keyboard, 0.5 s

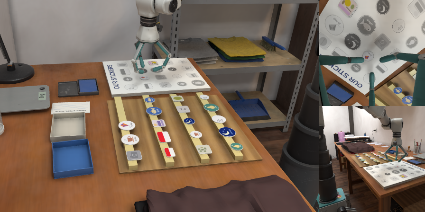R -18 601 1272, 0 100 0, 48 0 -88, 47, tips 0 -30 167, 26 15 167, -26 15 167. Base. Camera 636, 3 50 87, 100 -6 0

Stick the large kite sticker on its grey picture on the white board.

> a17 s117 e1
